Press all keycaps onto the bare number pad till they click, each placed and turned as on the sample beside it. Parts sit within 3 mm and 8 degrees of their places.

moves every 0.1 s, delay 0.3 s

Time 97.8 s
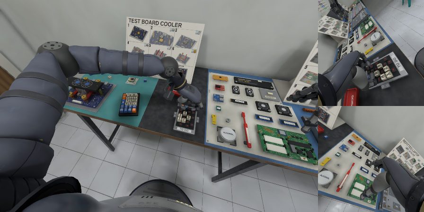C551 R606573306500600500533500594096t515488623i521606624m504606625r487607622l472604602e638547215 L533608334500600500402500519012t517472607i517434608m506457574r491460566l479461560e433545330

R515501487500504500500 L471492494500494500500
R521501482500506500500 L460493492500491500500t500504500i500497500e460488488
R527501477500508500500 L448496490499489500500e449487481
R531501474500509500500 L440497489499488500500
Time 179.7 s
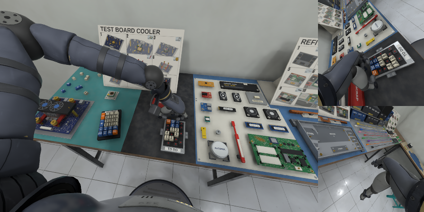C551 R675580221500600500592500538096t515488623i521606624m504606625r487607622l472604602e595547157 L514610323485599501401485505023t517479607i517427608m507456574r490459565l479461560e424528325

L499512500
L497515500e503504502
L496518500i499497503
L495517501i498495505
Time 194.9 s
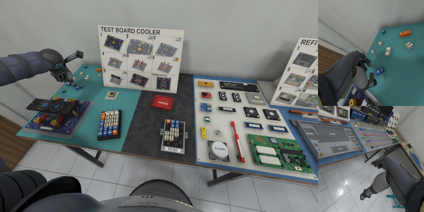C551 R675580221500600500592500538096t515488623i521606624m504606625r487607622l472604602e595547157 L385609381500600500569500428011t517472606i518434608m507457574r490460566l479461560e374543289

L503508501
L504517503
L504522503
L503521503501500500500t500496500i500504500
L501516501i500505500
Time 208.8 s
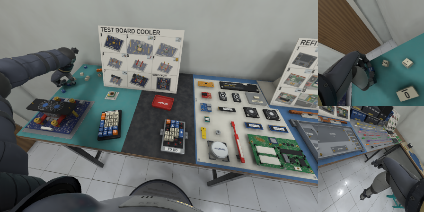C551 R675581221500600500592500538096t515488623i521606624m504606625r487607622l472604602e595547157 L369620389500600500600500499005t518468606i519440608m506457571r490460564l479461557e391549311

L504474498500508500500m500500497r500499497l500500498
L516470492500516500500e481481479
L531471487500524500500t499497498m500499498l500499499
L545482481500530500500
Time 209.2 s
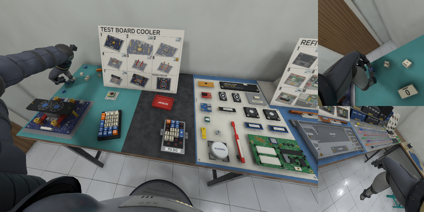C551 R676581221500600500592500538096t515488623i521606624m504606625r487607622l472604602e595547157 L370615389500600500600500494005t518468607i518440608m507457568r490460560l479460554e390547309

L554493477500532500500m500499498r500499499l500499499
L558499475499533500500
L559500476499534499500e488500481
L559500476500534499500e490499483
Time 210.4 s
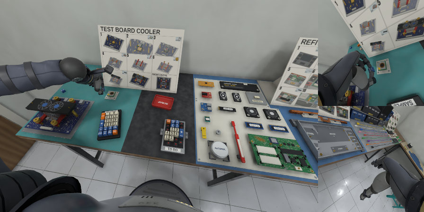C551 R675580221500600500592500538096t515488623i521606624m504606625r487607622l472604602e595547157 L435604361499600500514500401005t518468606i518440608m507455564r490458558l478459552e374542288

L559501476499534499500
L559500476500534499500
L559500476500534500500e527489530
L559501476499534500500e530488532
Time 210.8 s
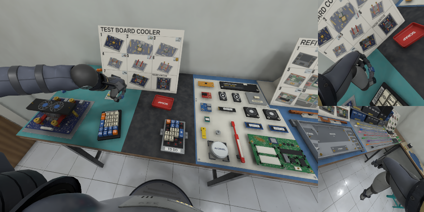C551 R676581221500600500592500538096t515488623i521606624m504606625r487607622l472604602e595547157 L460605350500600500463500407005t518468606i518440608m507455564r490458558l478459552e377540294

L560501476499534499500e536489533
L560500476499534499500e541490533
L559500476500533499500e546491532
L558502476500533499500
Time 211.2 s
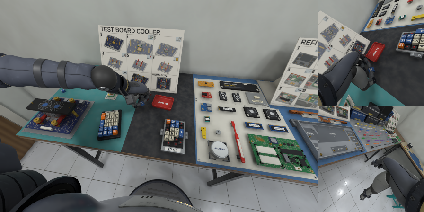C551 R675580221500600500592500538096t515488623i521606624m504606625r487607622l472604602e595547157 L485605339499600500423500437005t518468606i518440608m507455564r490458558l478459552e388536306

L556505477499532499500
L548508481499528499500
L539510485500523499500
L527511489500517499500
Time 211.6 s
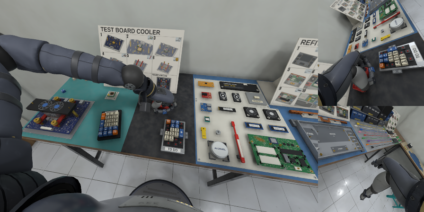C551 R675581221500600500592500538096t515488623i521606624m504606625r487607622l472604602e595547157 L510605329500600501402500481005t518468606i518440608m507455564r490458558l478459552e407532320

L517510492500511500500
L508506496500506500500
L503502499e503500501
L500500501500500499500
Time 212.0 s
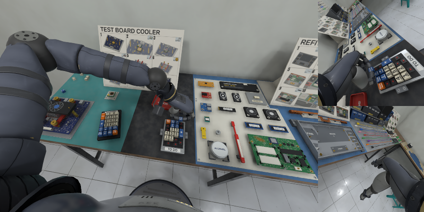C551 R675581221500600500592500538096t515488623i521606624m504606625r487607622l472604602e595547157 L525610322500600500401500512005t518468606i518440608m507455564r490458558l478459552e424537327

hold
hold
L500502499500501500500
L500504499500503501500
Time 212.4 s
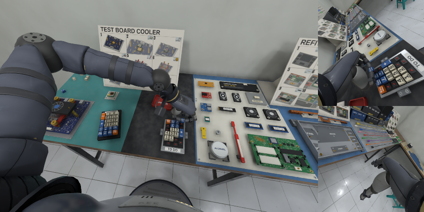C551 R675581221500600500592500538096t515488623i521606624m504606625r487607622l472604602e595547157 L526610322501600500401501516005t518468606i518440608m507455564r490458558l478459552e427539328

L500505500
L500505500
L500504499
L500502499t500498499i501504498r500499500
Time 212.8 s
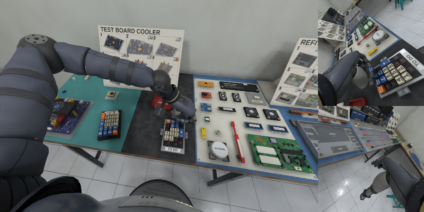C551 R675581221500600500592500538096t515488623i521606624m504606625r487607622l472604602e595547157 L526612322500600500402500518005t518468606i518440608m507455564r490458558l478459552e427540329

L500501500t500499499i500501499r500499500
Lt500501500i500499500r500501500
Lt500502500i500498500r500501500
Lt500501500i500499500
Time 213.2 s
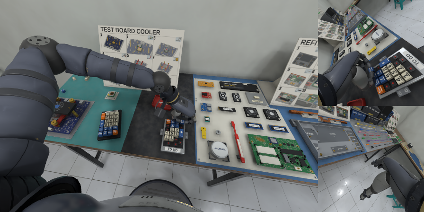C551 R675581221500600500592500538096t515488623i521606624m504606625r487607622l472604602e595547157 L526613322500600500402500518005t518468606i518440609m507455564r490458558l478459552e427541329

L499497500t500502500i500498500
L497494500500500501500t500507501i499492500m500501504r500500502l500501502
L486492503502500509500t499511501i498488499m500501507r500500504l500501504
L476492506503500515500i499491499m500501507r500501503l500501503
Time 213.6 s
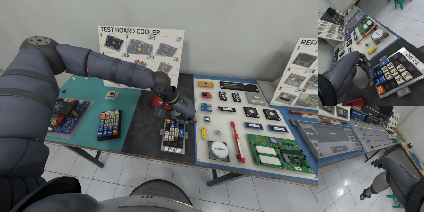C551 R675581221500600500592500538096t515488623i521606624m504606625r487607622l472604602e595547157 L526613322500600500402500518007t518469606i518438608m507455564r491459558l478459552e427541329

L482495505502500511500t499504499m500500505
L493498502m500500503r499500502l500500502
L499500500500500501500m500500502r500500502l500500503
L500500500r500500502l500500502
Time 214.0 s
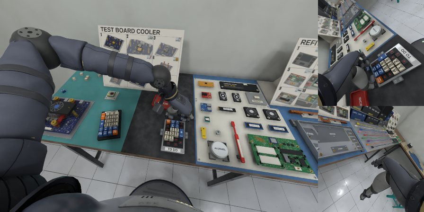C551 R675581221500600500592500538096t515488623i521606624m504606625r487607622l472604602e595547157 L519610323486599503403486518023t517480607i517427608m507457571r491459561l478460555e427536328

Lm500500501r500500502l501500502
Lr500500502
Lr500500502
Ll500501501
L500499500r500500501
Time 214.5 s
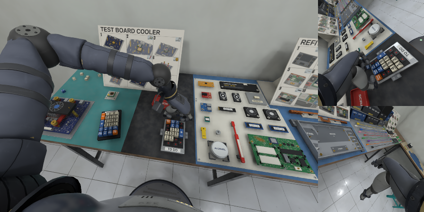C551 R675581221500600500592500538096t515488623i521606624m504606625r487607622l472604602e595547157 L518610323485599503403484518023t516480606i517427608m506457574r490460564l479460559e427535328

L500494500e502494499
L501489500t500496500i500504500
L507489499500500496500t501495500i501505500
L514491499499500492500
L516494499498500490500i500502500
L516496500498500490500t500501500
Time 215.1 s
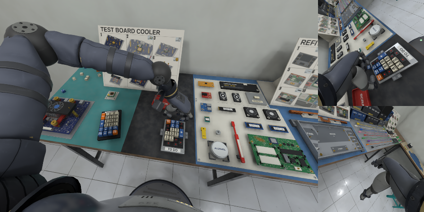C551 R675581221500600500592500538096t515488623i521606624m504606625r487607622l472604602e595547157 L519608324485599503403484518022t516479606i517428608m506457574r490460566l478461560e427533327

L510498500499500494500t499499499i500504499m500500497r500500498l501500498
Lt499501500i500501500m499500500r499500500l501500500
Lt500498499i500503499m500500499r500500499l500500499
Lt501499501i500498501m500500502r500500501l500500501
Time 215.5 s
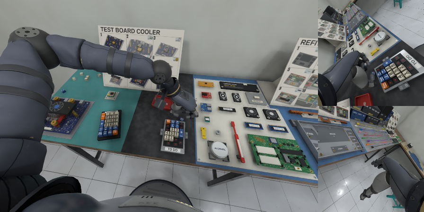C551 R675581221500600500592500538096t515488623i521606624m504606625r487607622l472604602e595547157 L526605323498600501402498518016t517475606i517432608m506457574r490460566l478461560e426536328

hold
hold
L500503503500502499500i500501500
L501505507499504499500t500497499i500504499m500500499r500500499l500500499
L502509512499505499500t500499500i500501500m500499500r500500501l500499500
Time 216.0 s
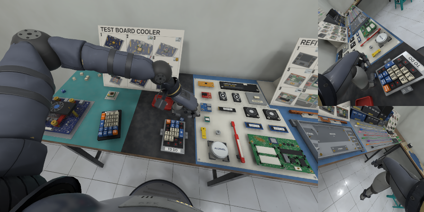C551 R675581221500600500592500538096t515488623i521606624m504606625r487607622l472604602e595547157 L527604323499600500402499518014t518474607i517432608m506457574r490460566l479461560e427537328

L504511514500507500500t500499500m500500501l501500500
L503510512500506500500i500499500m500500501r500500501l500500501
L502506508500504500500
L501503505500502500500
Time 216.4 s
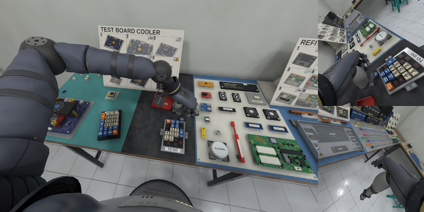C551 R675581221500600500592500538096t515488623i521606624m504606625r487607622l472604602e595547157 L527607327501600500403501524012t518472606i517434608m506456574r490460566l479461559e427541329

L500501501
hold
Ll501500499
hold
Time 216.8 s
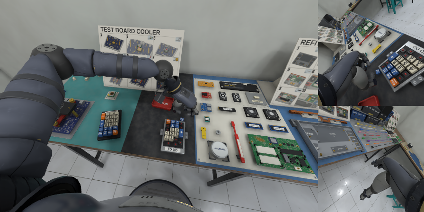C551 R675581221500600500592500538096t515488623i521606624m504606625r487607622l472604602e595547157 L528610330500600499405500530012t518472607i517434608m506457575r490460566l478461560e429546330

hold
L500508499500498500500e500499500
L499516498501496500500e500500500
L499520497501496500500e500502500
L499520498500497500500
L500515499
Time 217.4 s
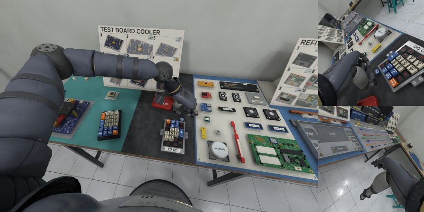C551 R675581221500600500592500538096t515488623i521606624m504606625r487607622l472604602e595547157 L528612330500600500404500528012t518472607i517434608m506457575r490460566l479461559e429546330

L500509500t500496500i500504500
Lt500495500i500505500
L500502500
Li501505500
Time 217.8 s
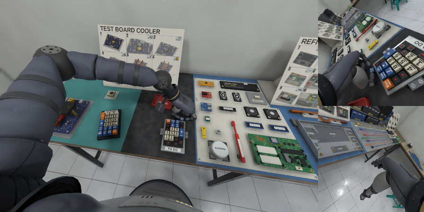C551 R675580221500600500592500538096t515488623i521606624m504606625r487607622l472604602e595546157 L528618329500600500403500524012t518472607i517434608m506457575r490460566l479461559e429547330

Lt500499500i501505500
Lt500503499i500501499
Lt500500498i500502498m500500498r500500498l500500499
Lt500498498m500500497r500500497l500500497
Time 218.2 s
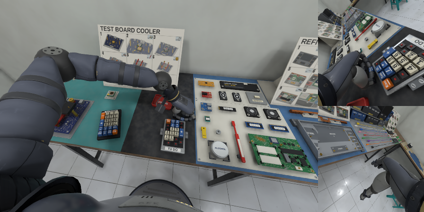C551 R675580221500600500592500538096t515488623i521606624m504606625r487607622l472604602e595546157 L528619329500600500403500524005t518468607i518439608m506457575r490460566l479461559e430548330

Lt500496499i500503499m500500497r500500497
Lm500500497r500500497l501500497
L499497500i501504498m500500497r500500497
L499493500m500500497r500500497l500500498
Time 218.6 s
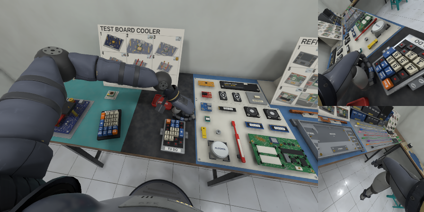C551 R675580221500600500592500538096t515488623i521606624m504606625r487607622l472604602e595546157 L528619329500600500403500524005t518468606i518440607m506456572r490460564l479461557e430548330

L500488500t500497499i501505498m500500497r500500497l500500498
L500484499
L500482498500499500500m500500497r500499498l500499498
L499484497500498500500
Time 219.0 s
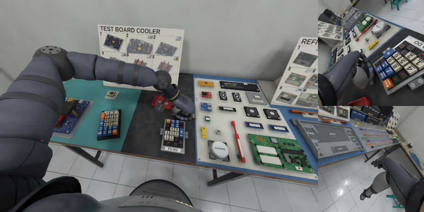C551 R675580221500600500592500538096t515488623i521606624m504606625r487607622l472604602e595546157 L528617329500600500403500524005t518468606i518440607m506456569r490460561l479461555e429547330

L497489491500497500500e496484498
L496494486500496500500m500499499r499499499l500499499e497484498
L497498484500495501500
L497501486500495500500
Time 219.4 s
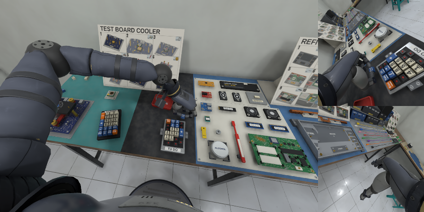C551 R675580221500600500592500538096t515488623i521606624m504606625r487607622l472604602e595547157 L528610328500600500403500522005t518468606i518440608m506456565r491459558l479460553e428543329

L498501492
hold
hold
hold
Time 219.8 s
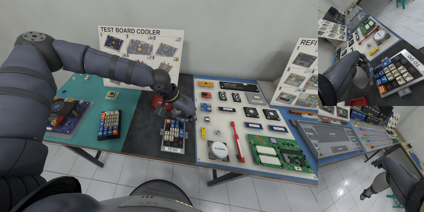C551 R675581221500600500592500538096t515488623i521606624m504606625r487607622l472604602e595547157 L526611322500600500401500516005t518468607i518440608m506455565r490459558l478459552e427538328

hold
L500501500499495501500
L499504500499492501500
L500505500500494500500
L500505500
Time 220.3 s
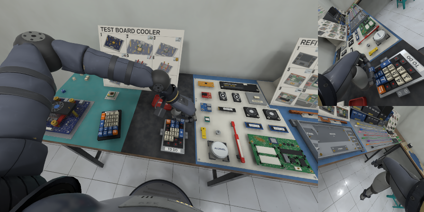C551 R675581221500600500592500538096t515488623i521606624m504606625r487607622l472604602e595547157 L526611322500600500401500515005t518468607i518440608m506455565r490459558l478459552e427538328

L500503500
L500502500t500498499i500503499r500499500
Lt500499500i500501500
Lt500501500i500499500r500501500
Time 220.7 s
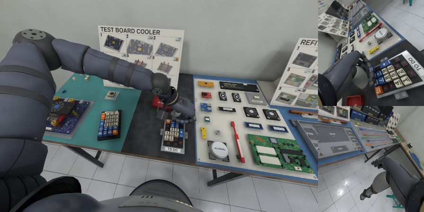C551 R675581221500600500592500538096t515488623i521606624m504606625r487607622l472604602e595547157 L526613322500600500400500508005t518468607i518440608m506455565r490459558l478459552e427537328

L500497500t500503500i500498500r500501500
L497494500500500501500t500504501i500496500
L486492502501500509500t500505500i500495500
L476493503501500515500t499509500i499489500m500501505r500500503l500500503
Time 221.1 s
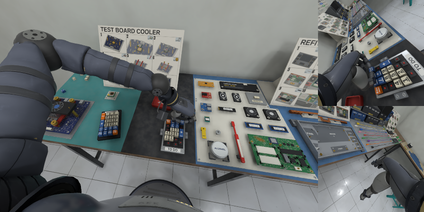C551 R675581221500600500592500538096t515488623i521606624m504606625r487607622l472604602e595547157 L526613322500600500400500508006t518468607i518439608m506455565r490459558l478459552e428537328

L482495502500500512500m500501507l500501503e503484497
L493498500500500505500i499494499m500501507
Lm500500505r500500502l501502503
Lr500500502l501501503
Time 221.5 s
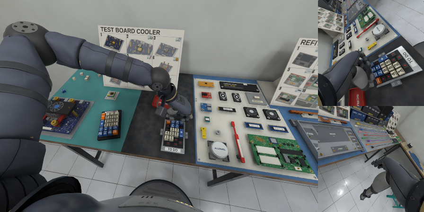C551 R675581221500600500592500538096t515488623i521606624m504606625r487607622l472604602e595547157 L519610322486599501401486507018t517477607i518430608m506456567r490459559l478459553e427533327

Lr500500502l501501503
Lr500500502
Lr500500502l500500502
Lr500500502
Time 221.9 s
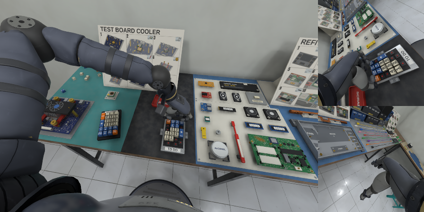C551 R675580221500600500592500538096t515488623i521606624m504606625r487607622l472604602e595547157 L518609322484599501402484508023t517479607i517427607m506457574r490459563l479461558e428530327

L500501500r500500502
L500504501
L500508501
L499512501
L499513500
L497515500i499499502
